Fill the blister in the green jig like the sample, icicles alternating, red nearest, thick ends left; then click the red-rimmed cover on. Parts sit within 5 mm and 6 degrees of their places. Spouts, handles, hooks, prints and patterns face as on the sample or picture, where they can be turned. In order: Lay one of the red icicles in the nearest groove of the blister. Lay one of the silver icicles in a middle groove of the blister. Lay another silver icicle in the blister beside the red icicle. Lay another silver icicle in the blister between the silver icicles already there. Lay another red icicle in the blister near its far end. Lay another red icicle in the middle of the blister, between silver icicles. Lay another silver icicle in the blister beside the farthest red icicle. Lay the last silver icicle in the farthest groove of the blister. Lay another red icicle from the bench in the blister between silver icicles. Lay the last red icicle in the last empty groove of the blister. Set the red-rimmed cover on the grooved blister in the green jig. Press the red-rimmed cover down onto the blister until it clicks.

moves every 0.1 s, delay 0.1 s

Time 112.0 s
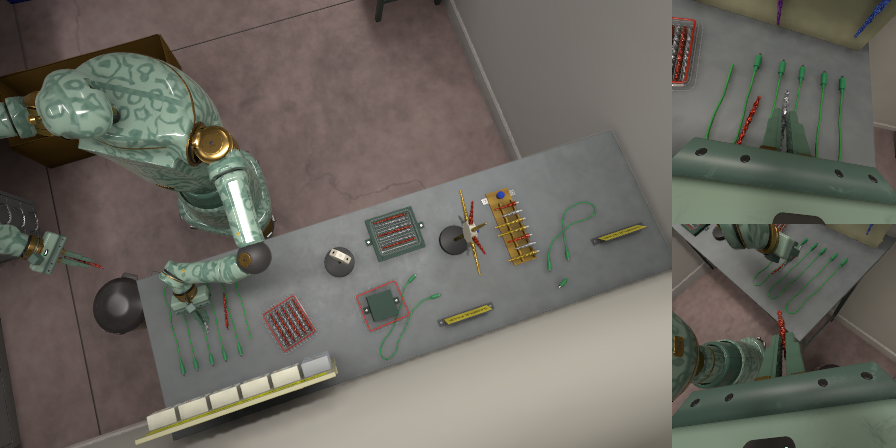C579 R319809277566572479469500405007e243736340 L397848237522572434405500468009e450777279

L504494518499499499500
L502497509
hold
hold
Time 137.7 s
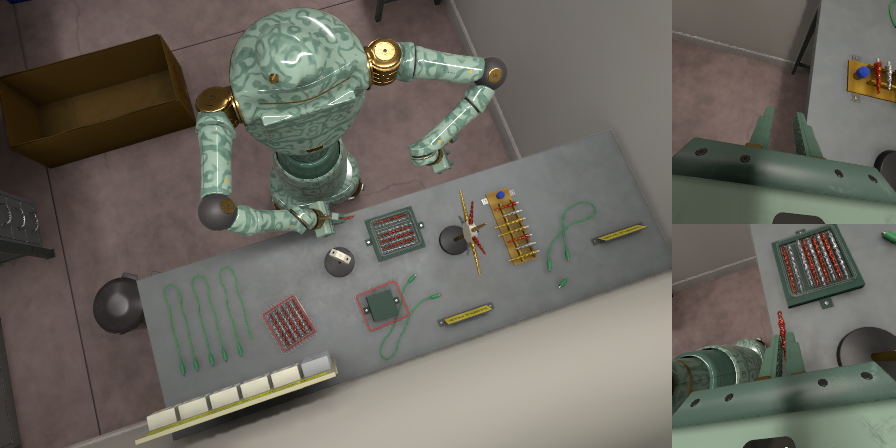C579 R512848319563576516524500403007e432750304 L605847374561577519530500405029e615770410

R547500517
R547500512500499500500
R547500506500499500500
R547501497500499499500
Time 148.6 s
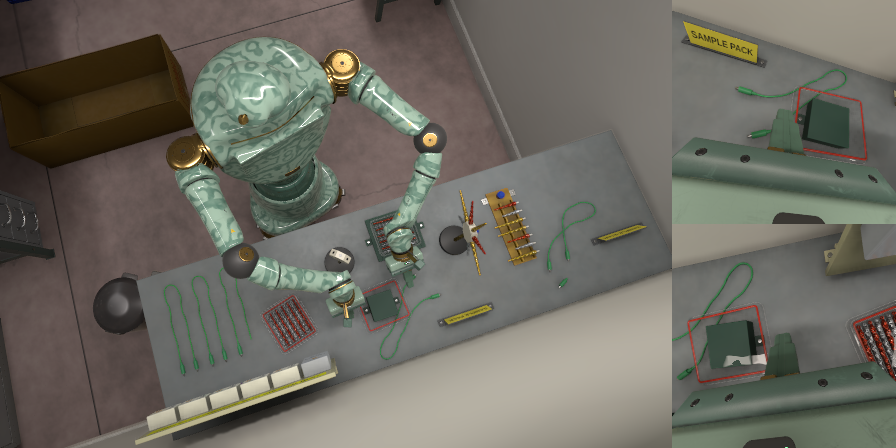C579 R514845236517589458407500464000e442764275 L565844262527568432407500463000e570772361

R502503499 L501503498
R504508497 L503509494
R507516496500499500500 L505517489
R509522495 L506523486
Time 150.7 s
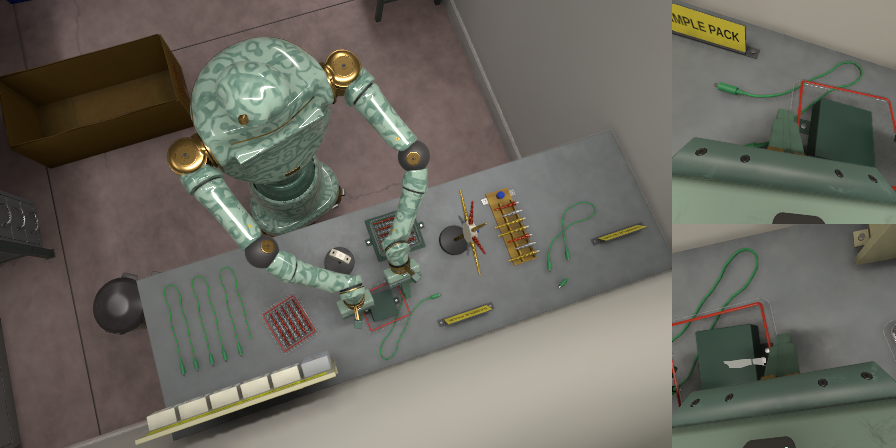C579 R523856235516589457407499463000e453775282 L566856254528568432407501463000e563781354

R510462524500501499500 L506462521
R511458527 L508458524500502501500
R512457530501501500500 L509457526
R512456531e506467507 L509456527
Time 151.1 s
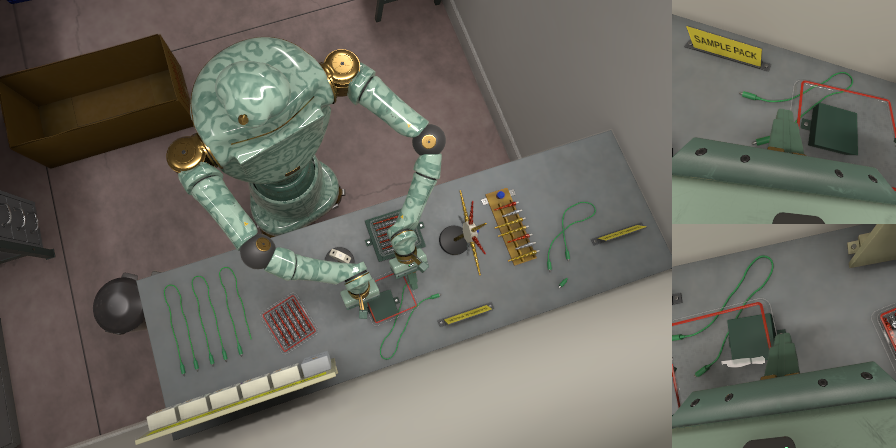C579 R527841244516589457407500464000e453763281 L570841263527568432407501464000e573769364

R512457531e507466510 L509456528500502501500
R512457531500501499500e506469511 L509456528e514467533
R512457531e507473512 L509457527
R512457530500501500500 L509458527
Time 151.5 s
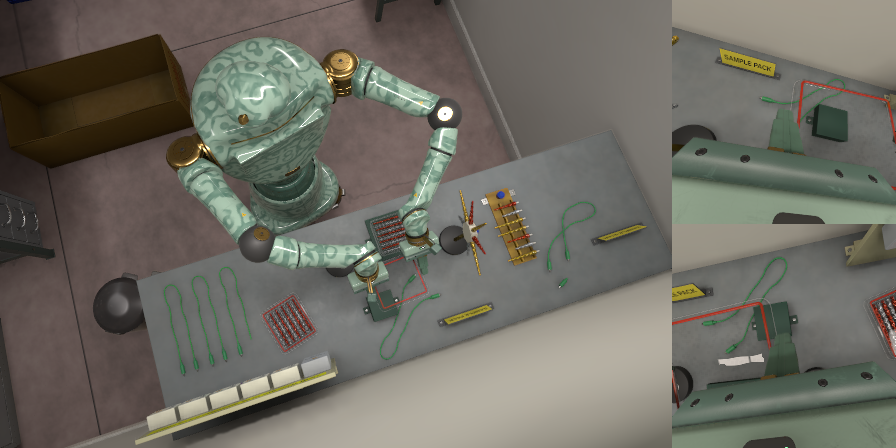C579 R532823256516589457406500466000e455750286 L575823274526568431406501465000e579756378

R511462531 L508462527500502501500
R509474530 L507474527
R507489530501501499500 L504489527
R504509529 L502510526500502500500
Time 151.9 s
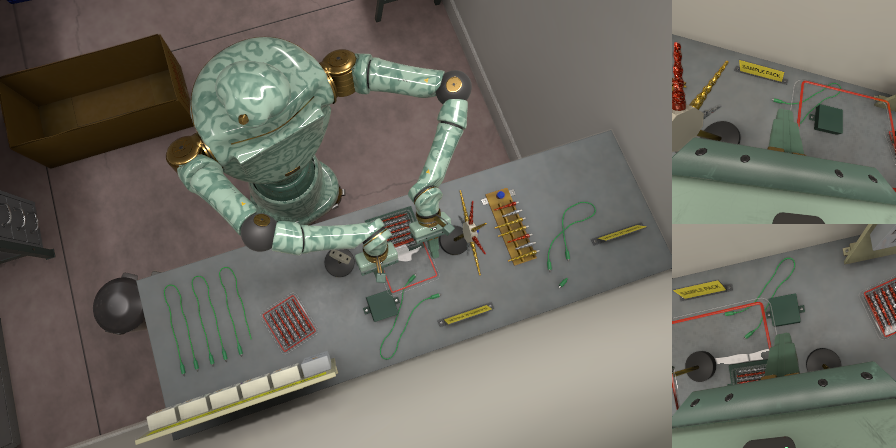C579 R536810268515589457406499466000e459743291 L579810285525568431406500466000e582750392

R501526528 L499526525
R499538528500501500500 L498538525
R499542528e510522504 L497542525500501501500
R498544528e509530501 L496544525500502501500
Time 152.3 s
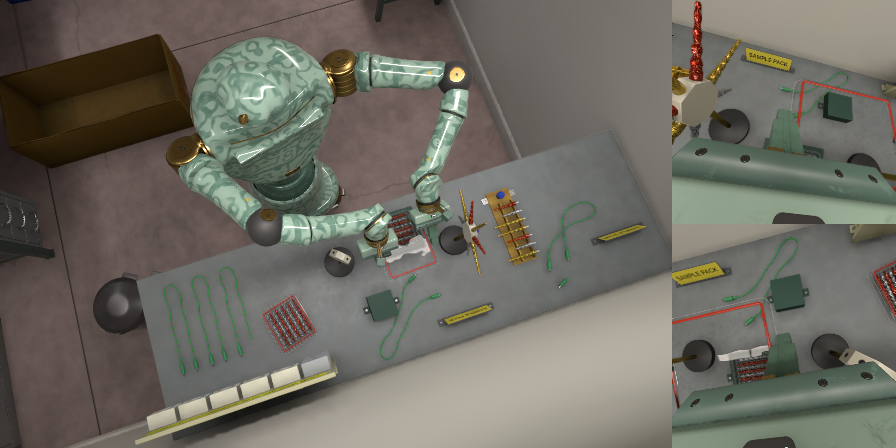C579 R537820278514589457405499468000e462746293 L580820294524568431405501467000e584756398

R498544528501501499500e508534501 L496545525
R498544529e507538502 L496545526
R498543528e507541504 L496544526500501500500
R498540525e505541505 L496540523500502500500
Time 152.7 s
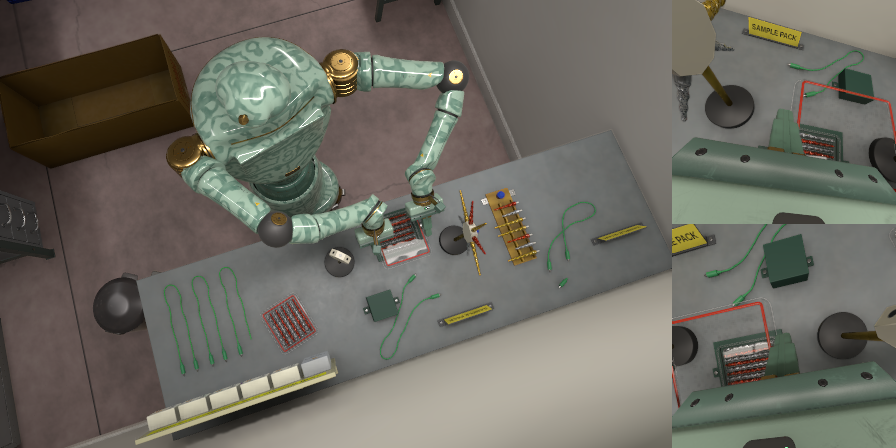C579 R536840290513589457405499469000e466764294 L580840306523568431405501469000e586770406

R499533522500501499500e504535507 L497534519
R499523516e502526506 L497524514
R499515511e501518504 L497516510
R500507506 L498507505
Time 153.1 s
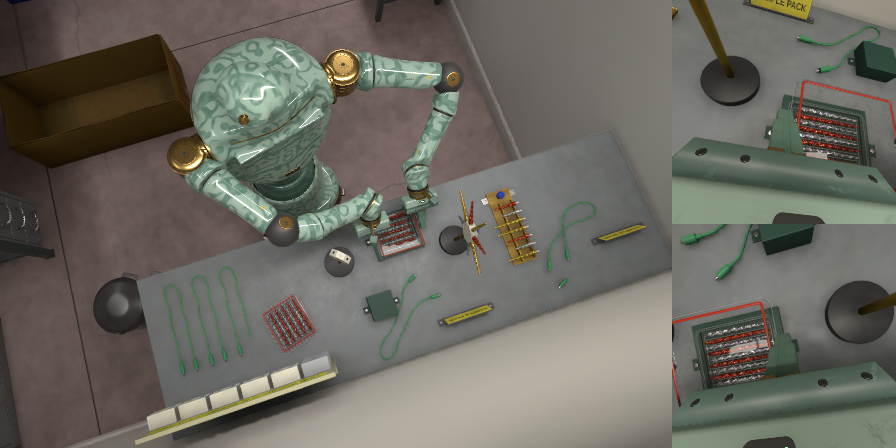C579 R535853298513589456405499470000e467776297 L579853313522568430405501470000e585775409

hold
L498500500
R500499500
hold
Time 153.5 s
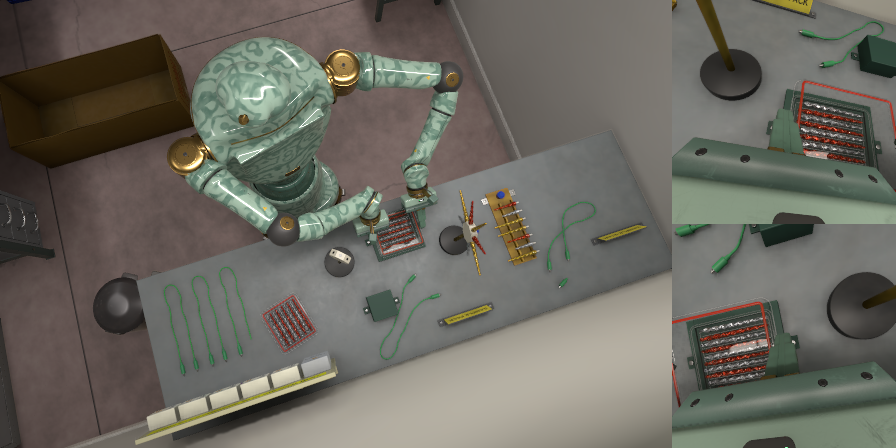C579 R535854299513589456405499470000e467776297 L579854314522568430405501470000e585776410

R500501501 L498500500
R500503501 L498502501
R500506501500499500500 L497506502
R500509502 L497509502500499501500
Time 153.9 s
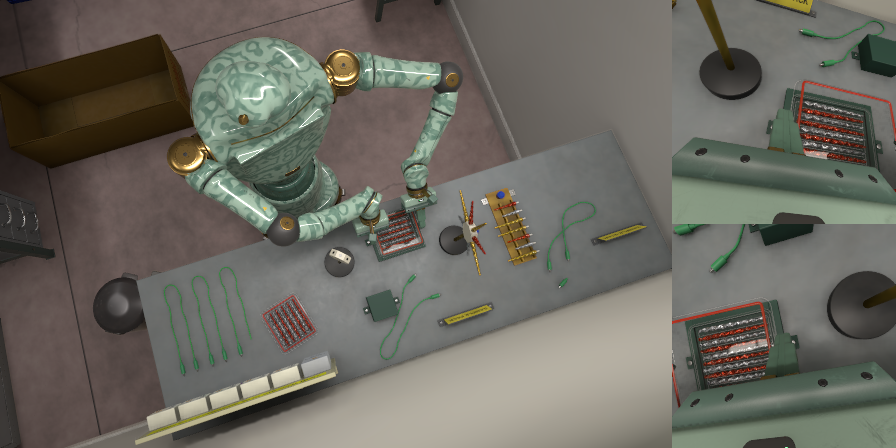C579 R535855299513589456405500470000e467778297 L579855315522568430405501470000e585777410

R500512502500499499500 L497511502
R500512502500499499500e498514501 L497511502
R500510501e497515501 L497510501
R501509501e497513502 L498508501
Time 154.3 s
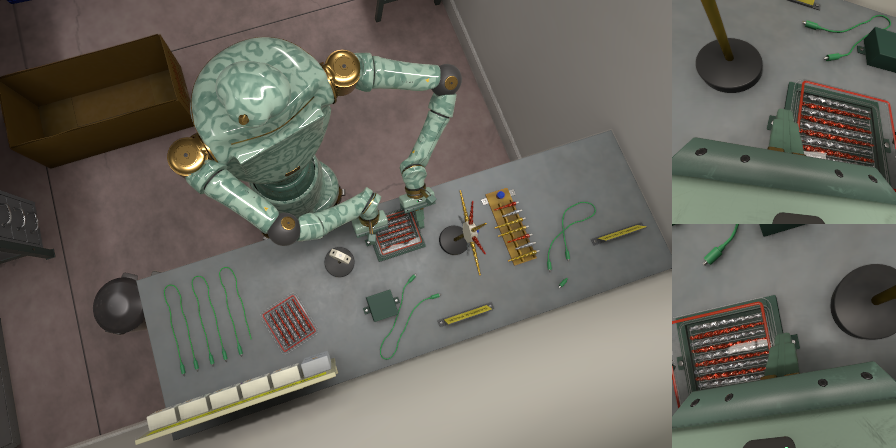C579 R535861299514589457405499469000e467783298 L579860316523568431405500469000e585779409

R501506501e498508501 L498506500
R500504501 L498505500
R500503501 L498503499
hold
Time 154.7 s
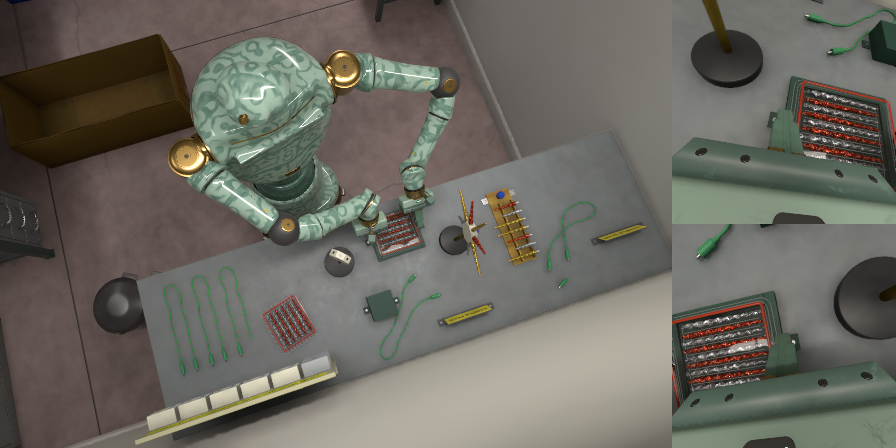C579 R535863300514589457405499469000e467785298 L579862316523568431405500469000e584781408

L498501500
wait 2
R500501500 L499501500
R499500500 L500500500
R497498499 L502498501500500500500
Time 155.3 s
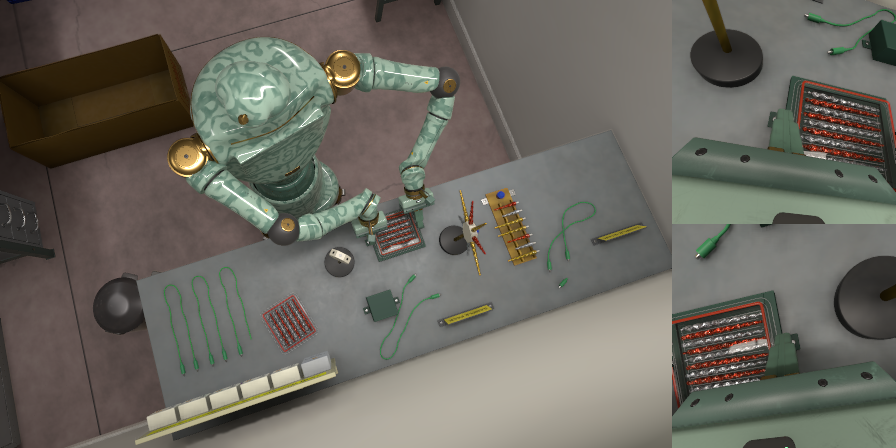C579 R535863300514589456405500469000e467785298 L579863316523568430405500469000e584781409

R495495498 L503495501
R495490498500499500500 L503490501500501500500
R497487499499498500500 L501487501500502500500
R502487501496495499500 L498487500500504500500
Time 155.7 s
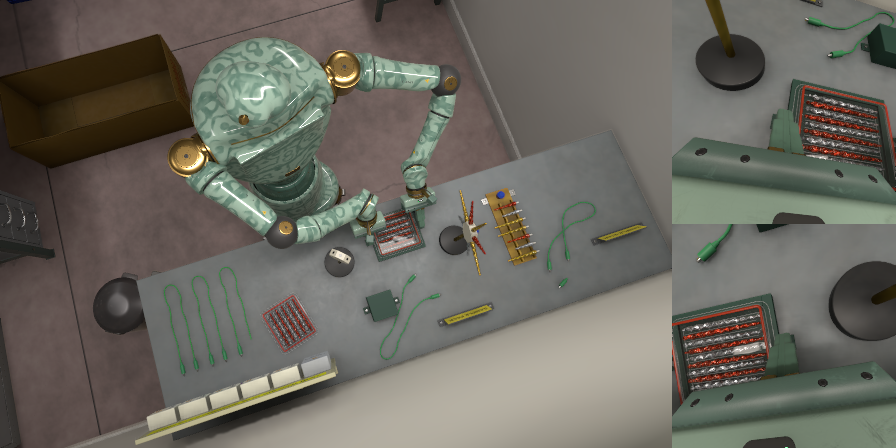C579 R534860299515589456405500467000e465783296 L580859316522568430404500470000e585778410

R506489503494493498500 L494489499500507500500
R508493504493490496500 L492493498500510500500
R510495505491488495500 L490496497500513500500
R511497505490487495500e499505501 L489498496500514500500
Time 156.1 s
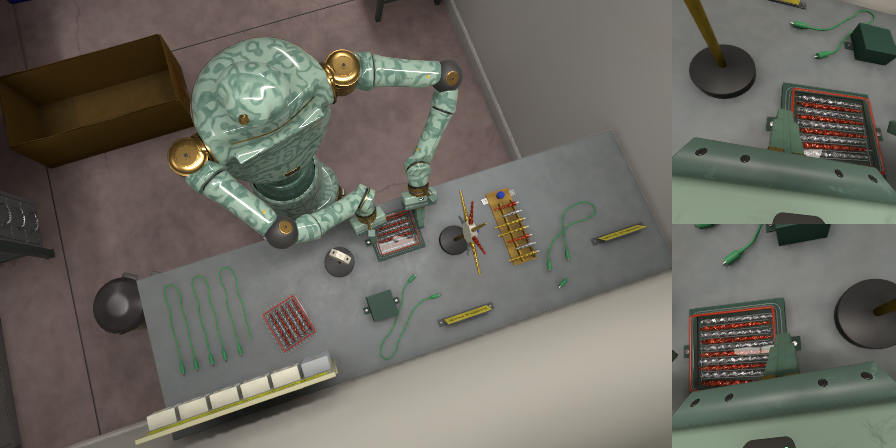C579 R537857300525583450411500455000e466781296 L577856315512568428401500484000e585775411

R512498506491486494500e497511500 L488499496500514500500
R511499505491486494500e495511498 L488499497500514500500
R510499505492487494500e495511498 L489499497500513500500
R509500504493490494500e494514498 L491501497500511500500
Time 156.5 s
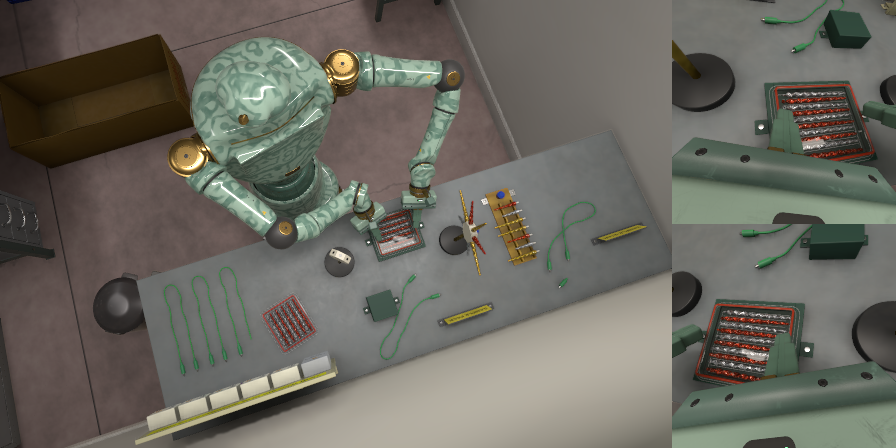C579 R542856302542574447421500438000e465785296 L573856314498568427400500503000e586772409

R507502503495492495500e495511499 L493503498500509500500
R504503501497495497500 L496503499500506500500
R501502501498497498500 L497503500
R500501501
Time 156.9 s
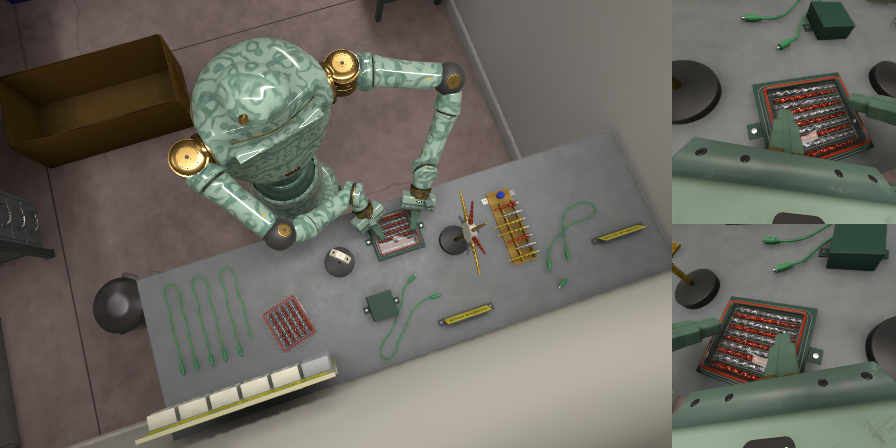C579 R544857303549569446426500432000e463788296 L571857313491568427401500513000e586772407

hold
hold
R500501500 L499501500
R500503500 L499503500
R499505500 L499506500
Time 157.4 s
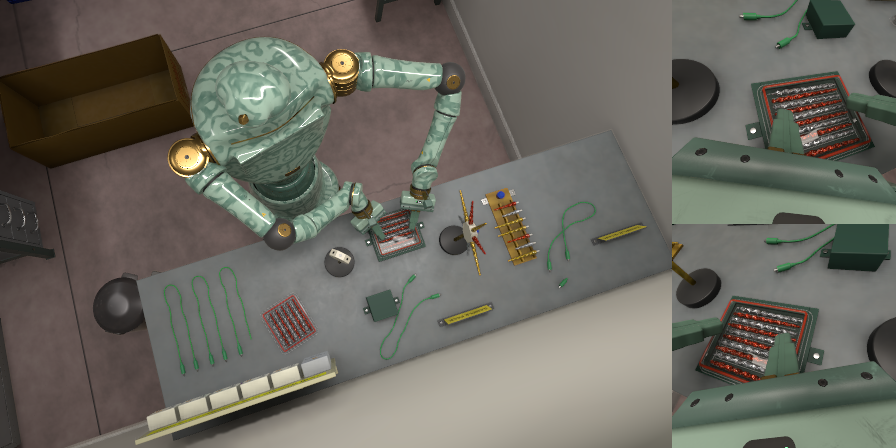C579 R544858303550568446427500432000e463789296 L570858313491568427401500512000e585773407

R499507500 L499507500
R500508500 L499508500
R500508500 L499508501
R499509500 L500510501501500501500
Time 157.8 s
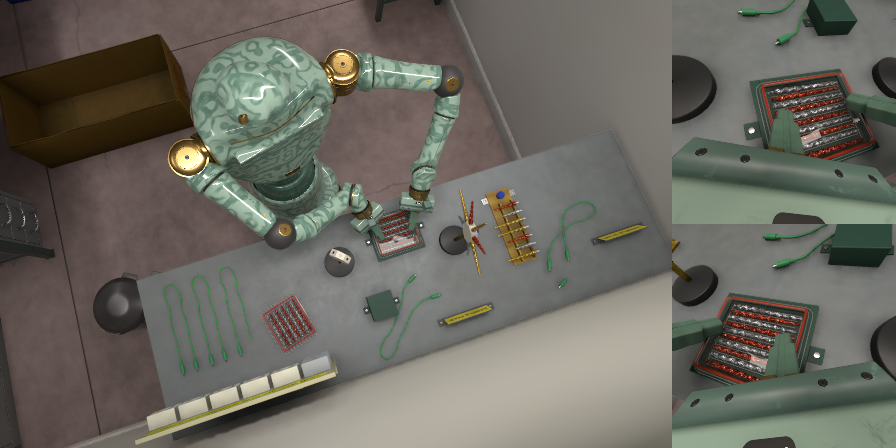C579 R544860303550568446427500432000e463790297 L570860313491568427401501513000e585776407

R499511500e497511501 L501512501
R500512499e495514501 L501513501
R500512498e495513501 L501513501
Re497509501
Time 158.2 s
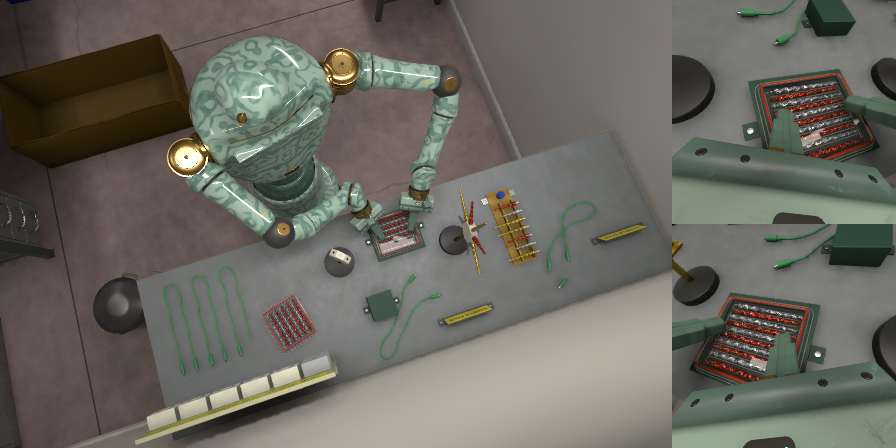C579 R544860303551566445427500432000e462793297 L570860312491567426401500513000e585776407

hold
R500512499
hold
hold
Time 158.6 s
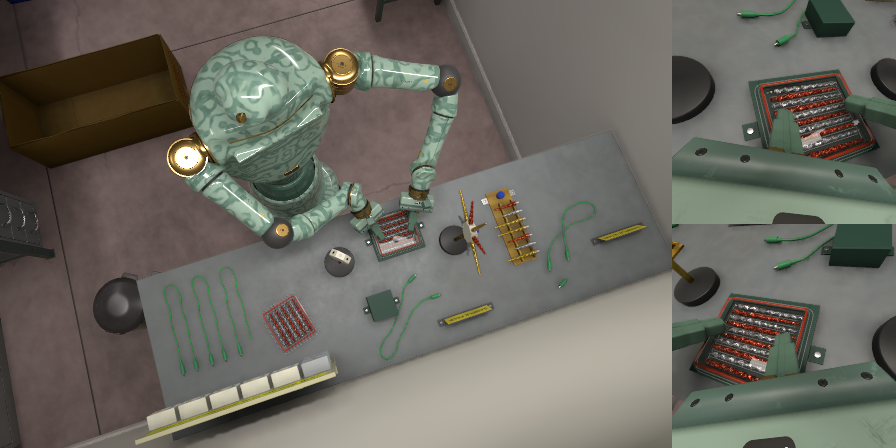C579 R544860303551566445427500432000e462794297 L570860312491566426401500513000e585777407

R500510499 L501511502
R500507499 L501509502
R500502498 L501503501
R499496499 L500497501
R499488499 L500489500
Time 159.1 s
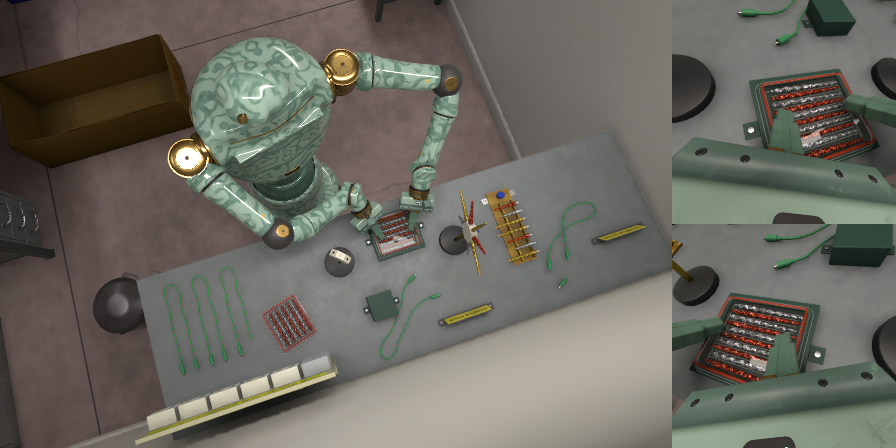C579 R544860303550567446427500432000e462794296 L570860313490568427401500513000e585775407

R497480500501501501500 L500480501
R492476502501503500500 L501476506500499499500
R485476505500505500528 L503476511500497500528
R478477507500509500500 L506477517500495500500
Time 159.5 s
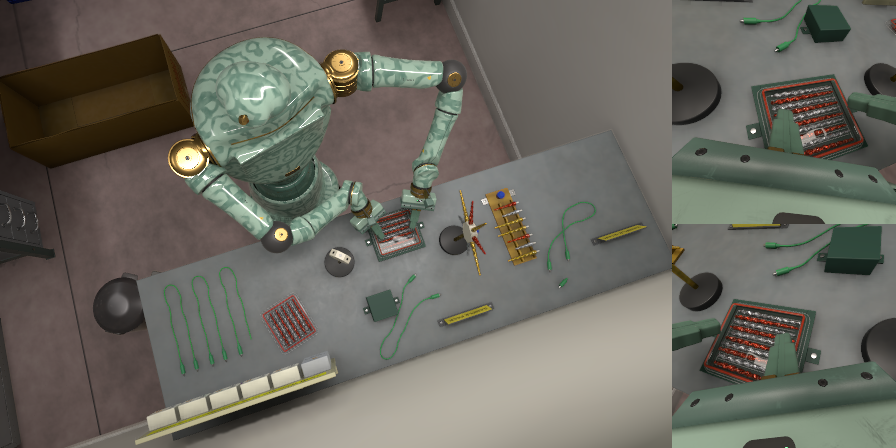C579 R542852303549568446425501434000e460790293 L571852314492568427401500512000e586767410

R471478508500511500500e497495495 L507478521500494500500
R470481509500511500500e498496496 L507481522500494500500e496489527
R473484508500510500500 L507485519500495500500e496494528
R480489505500508500500 L505490514501497500500e496500522
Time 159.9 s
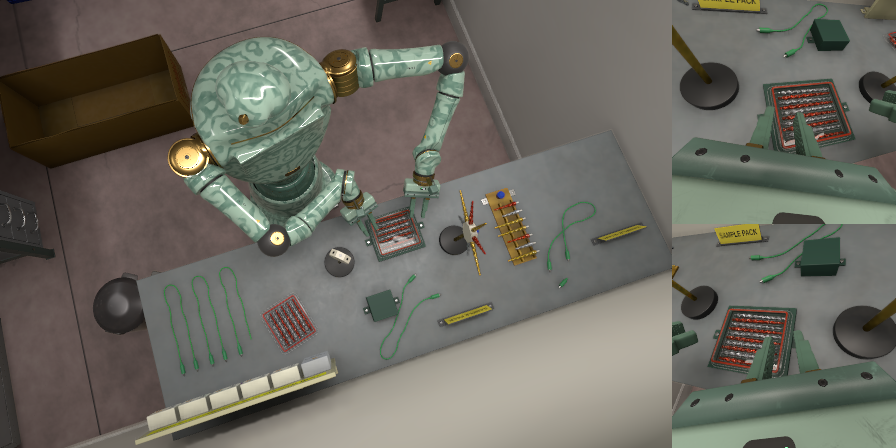C579 R530843307541568440417501445028e459788291 L574844323498568427400500503028e584762421

R487493503499505500500 L503494509501498500500e497502515
R494497501499503500500 L501497504
R498500501
hold
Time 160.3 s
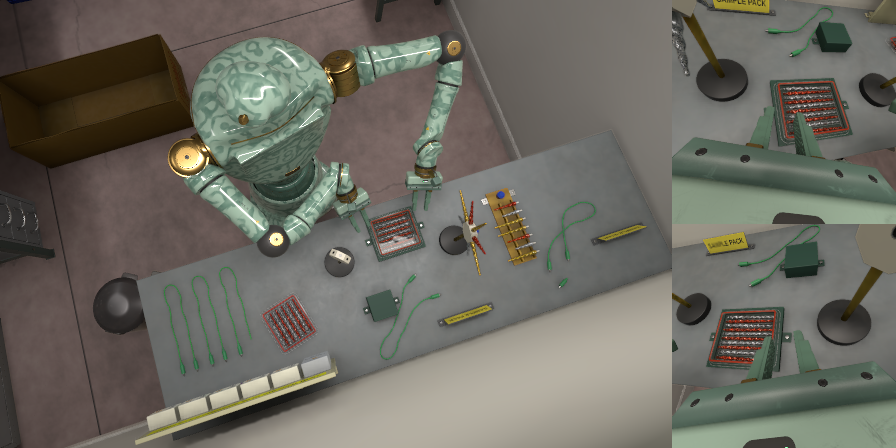C579 R526841308537568437413500450028e459788291 L575841326500569427400500500028e584762425

hold
hold
hold
hold
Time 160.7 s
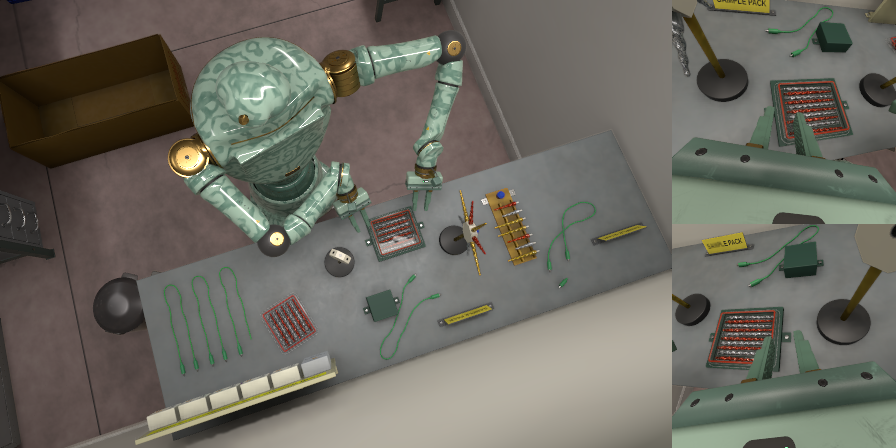C579 R526841308537568436413500450028e459788291 L575841326500569427400500501028e584762425

hold
hold
hold
hold
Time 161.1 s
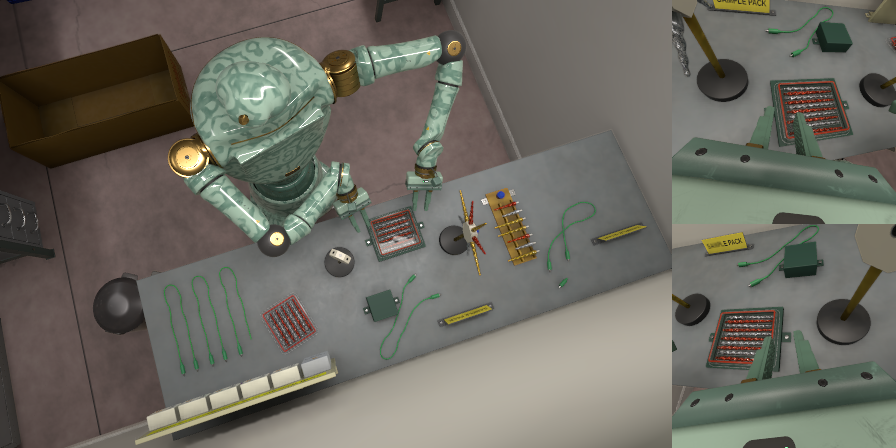C579 R526841308537568436413500450028e459788291 L575841326500569427400500501028e584762425

done
